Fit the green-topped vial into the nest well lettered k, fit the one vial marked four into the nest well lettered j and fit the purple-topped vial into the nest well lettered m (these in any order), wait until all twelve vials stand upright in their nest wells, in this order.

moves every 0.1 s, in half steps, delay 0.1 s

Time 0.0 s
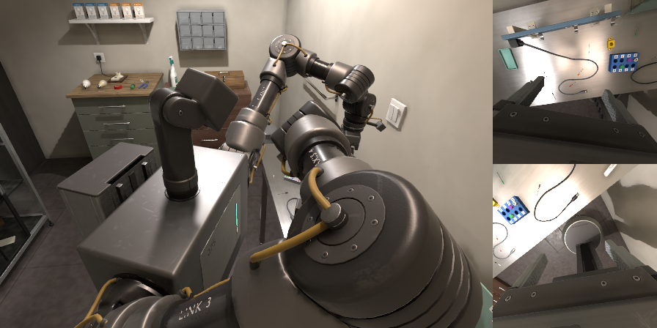C533 R530618340500600500470500405110e519543279 L583630446500600500470500405110e528548475

hold
B499500498
B497500494
B494500487
B491500480
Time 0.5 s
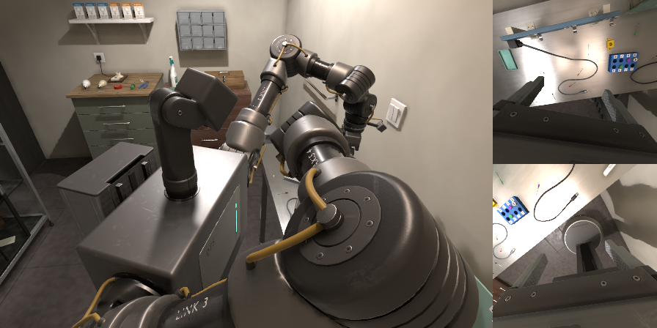C533 R529618340500600500468500405110e516543278 L584631444500600500469500405110e529548474

L499498498 B487500473
B484500466
L499498498 B482501460
B479501454
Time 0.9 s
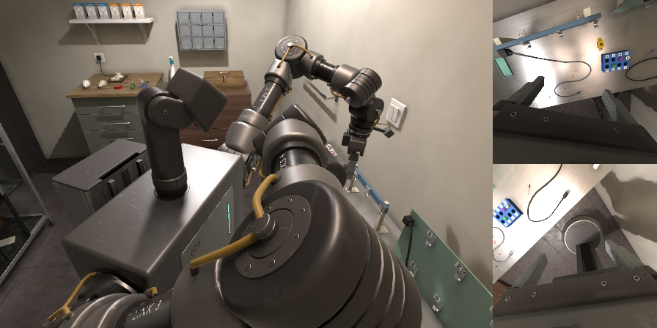C533 R521618334500600500459500409110e502543274 L585630433500600500459500409110e534548468

R498500497 B476501450
L499500498 B473501445
B472502440
B469502434
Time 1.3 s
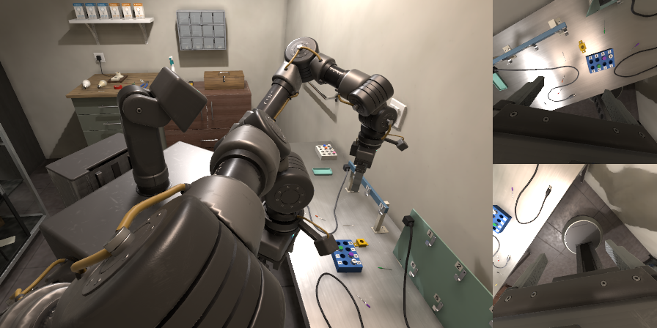C533 R506618328500600500445500416110e478543271 L586631415500600500445500416110e541548457

B467502431
B465502427
L498498501 B464503423
B463503421
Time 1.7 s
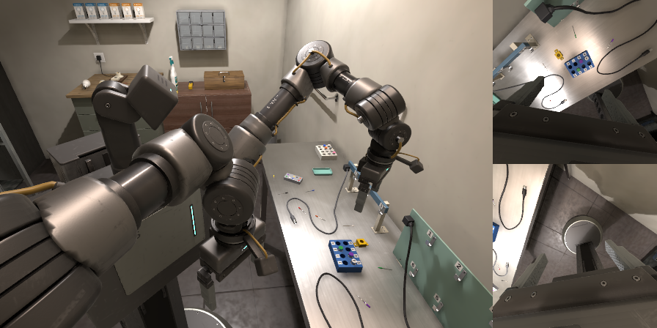C533 R485618322500600500428500430110e445543274 L582631390500600500428500430110e548548441

B462503420
L500500500 B461503418
B460503416
B459504414
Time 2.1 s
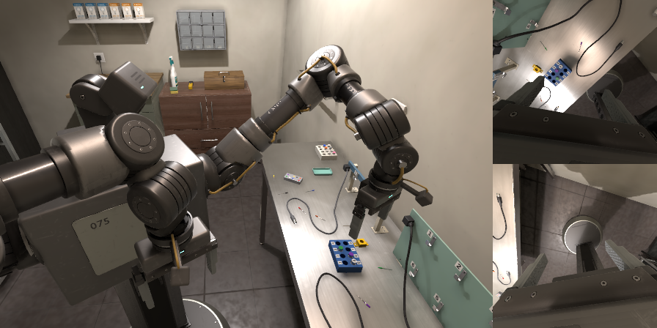C533 R464618322500600500415500447110e419543281 L573630367500600500415500447110e550548427

R498498501 B460504414
B460504416
B460504418
B460503418
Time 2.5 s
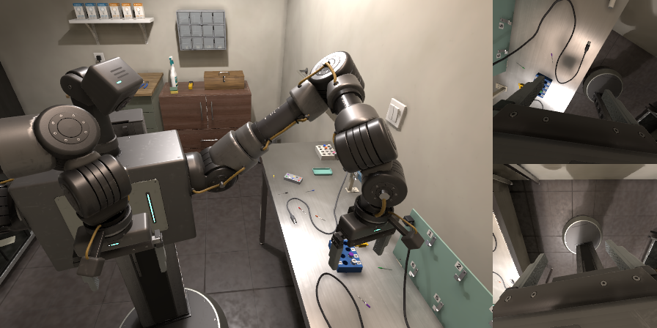C533 R435618328500600500403500474110e377543306 L553630340500600500403500474110e548548402

B462503420
B463503422
B464503424
B465503427
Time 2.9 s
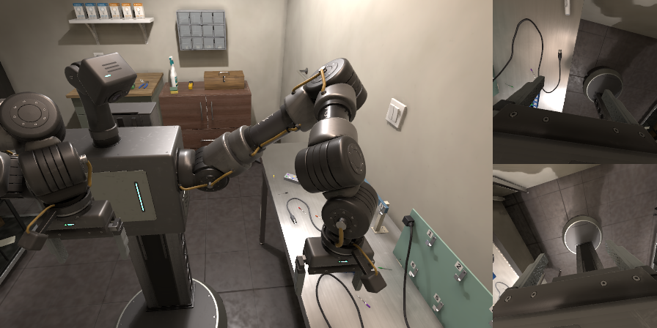C533 R415618340500600500400500498110e353543332 L532630324500600500400500498110e542548385

B467503431
R501500502 B470503437
B472502441
B474502447
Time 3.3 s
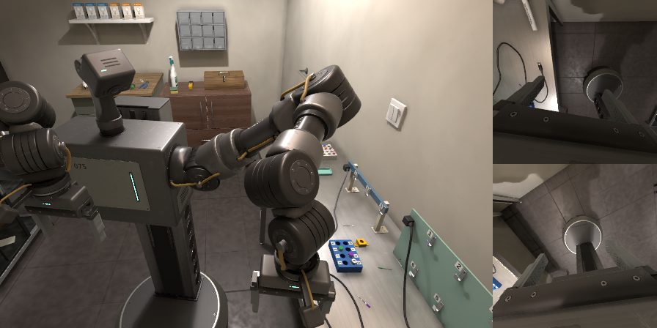C533 R400618354500600500402500518110e337543357 L511630314500600500402500518110e533548372

B476502450
L501500502 B478502455
B481502462
B485501468
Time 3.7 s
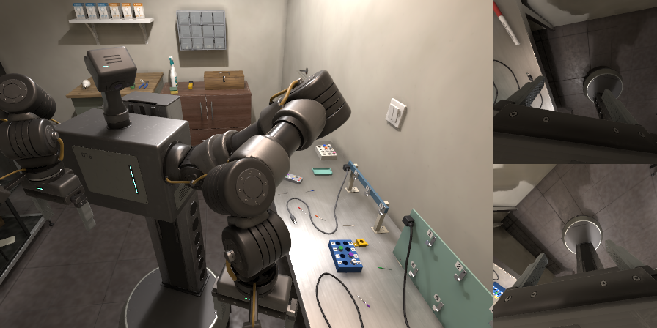C533 R391618365500600500405500531110e330543377 L496630310500600500405500531110e526548364

B488501474
R502500496 L503502498 B491501479
B493501485
B497501491
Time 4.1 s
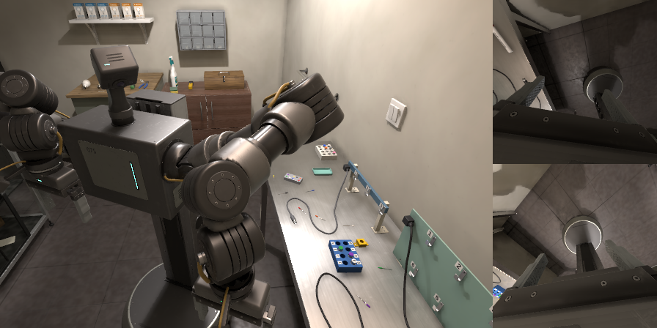C533 R388618370500600500407500537110e328543386 L490630309500600500407500537110e523548361

L501500502 B499501499
B497501509
B494501522
R504500502 L502498503 B491501537
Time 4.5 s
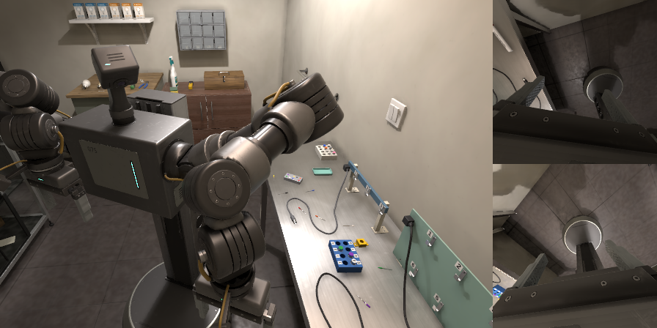C533 R389618370500600500407500536110e328543386 L492631311500600500407500536110e524548363

B488501550
L505498504 B485500562
B483500572
L502500503 B481500579
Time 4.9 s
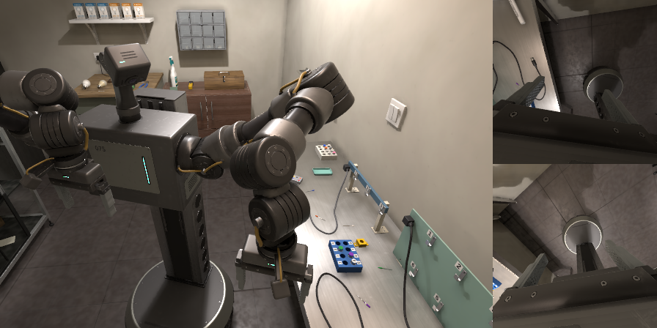C533 R403618373500600500402500522110e338543381 L512630330500600500402500522110e535548382

B480499583
B479499587
B479499587
B479499585
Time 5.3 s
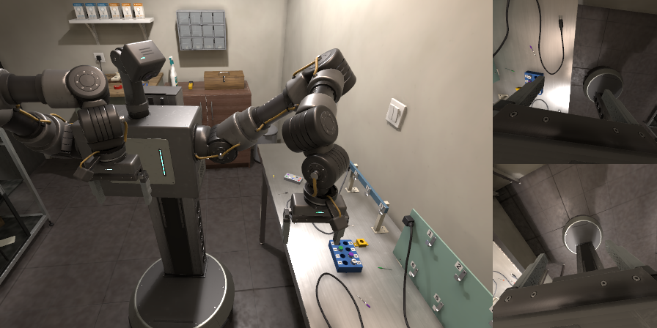C533 R421618381500600500400500500110e356543375 L538631363500600500400500500110e548548419

B481499581
B483499573
B485499562
L498500497 B487500551
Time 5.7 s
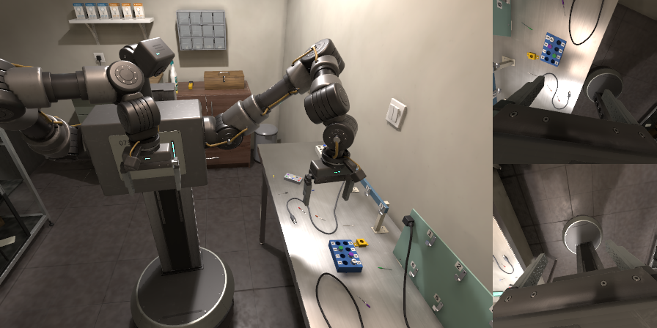C533 R437618393500600500402500479110e375543372 L555630399500600500402500479110e553548457

B490500539
L498498497 B494500524
B497500510
R498500497 L497500492
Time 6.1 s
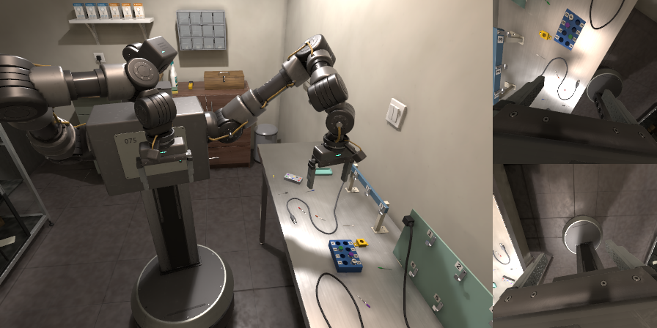C533 R443618399500600500405500470110e385543373 L560630416500600500405500470110e552548477

hold
hold
hold
hold
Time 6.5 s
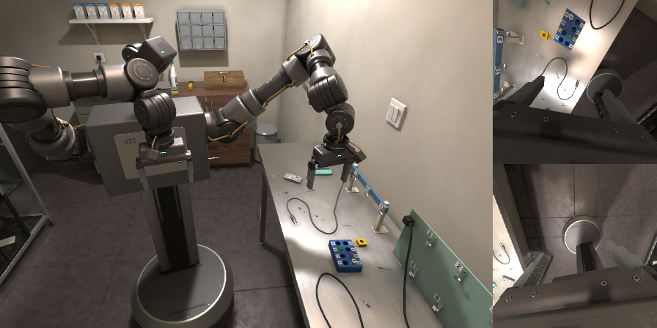C533 R443618398500600500405500470110e385543373 L559630415500600500405500470110e552548477

R500500500 L501500502
hold
hold
hold
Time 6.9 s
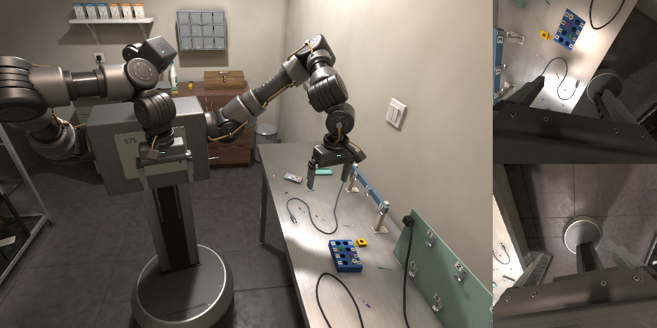C533 R443618398500600500405500470110e385543373 L560630415500600500405500470110e552548477

L502502499500502500460
L508514490500508500460
L517530479500514500460
L529548464500524500460
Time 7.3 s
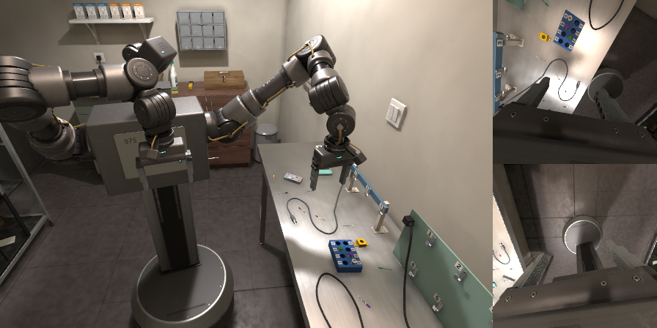C533 R442618399500600500405500470110e385543373 L561632414500600500403500474085e552548476

L538560456500530500460
L544568450500534500460
L544572447499538498473
L546574446499538498500
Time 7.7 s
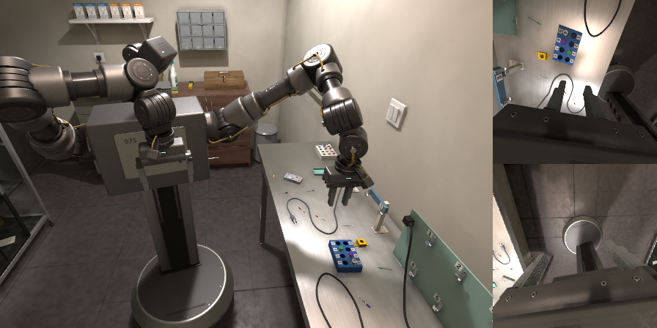C533 R443618398500600500405500470110e385543373 L570647404500600501400500499022e556554461

L546576446497538499500
L545578449497538499500
L540580455499538498500
L529582464499536498500
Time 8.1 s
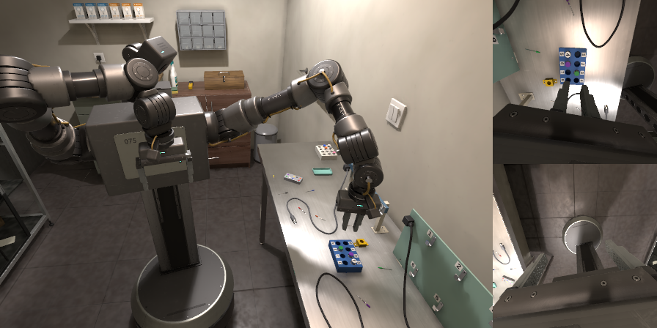C533 R443618398500600500405500470110e385543373 L578661394500600500403500522022e558561450

L520580475500532500500
L509566489498522501500
L502546496497512499500
L500524500
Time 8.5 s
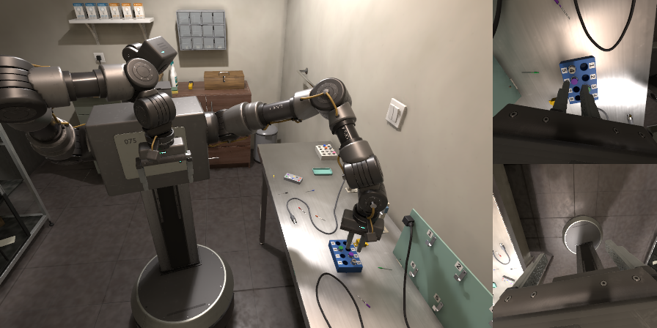C533 R443618398500600500405500470110e385543373 L581676390499600501409499541022e559571439

hold
hold
hold
hold
L500510500
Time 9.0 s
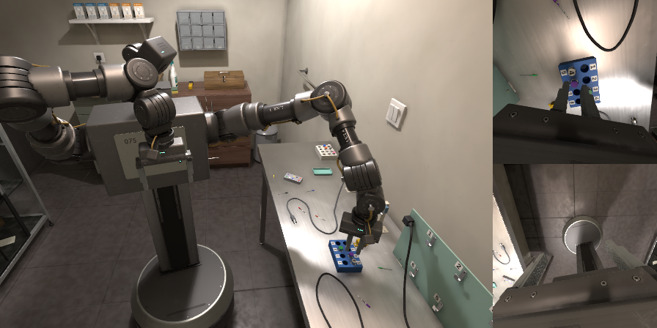C533 R443618398500600500405500470110e385543373 L581678390500600500409500542022e560572439

L499518498
L499524498
L499522498
L498518501
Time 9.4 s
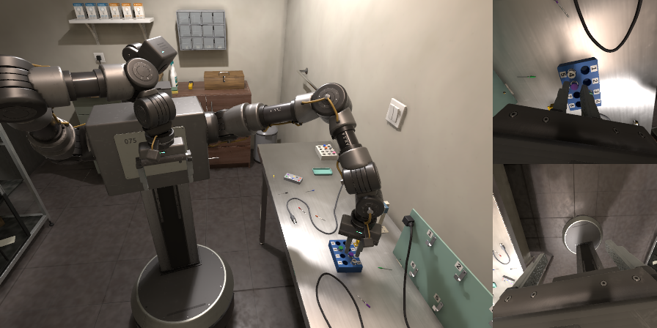C533 R443618398500600500405500470110e385543373 L581682390500600500409500542022e560575438

L500512500
hold
hold
hold
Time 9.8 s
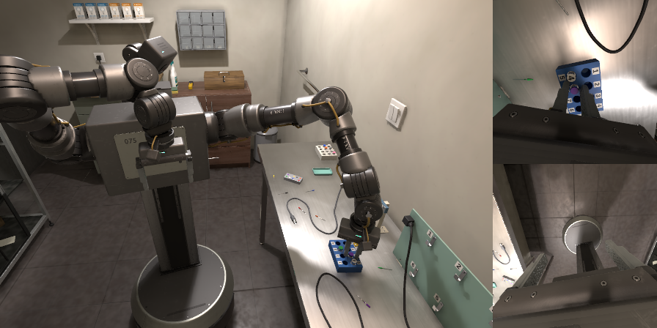C533 R443618398500600500405500470110e385543373 L581684390500600500409500542022e560576437

L498500501500500500479
hold
hold
hold
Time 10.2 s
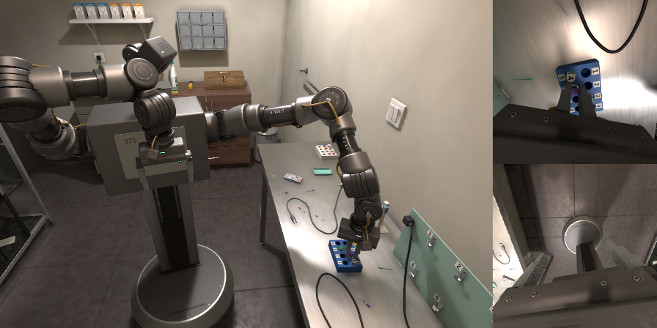C533 R443618398500600500405500470110e385543373 L581684390500600500409500542014e560576437

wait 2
L500478500
L501452502
L499422503
L497404507500502500500
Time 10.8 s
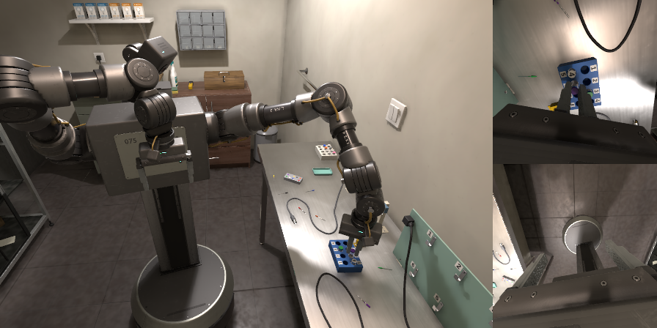C533 R443618398500600500405500470110e385543373 L582675390500600499409500542014e559571440

L496398527502504499500
L498406552502504499500
L496432582501504502500
L495462606501506502500
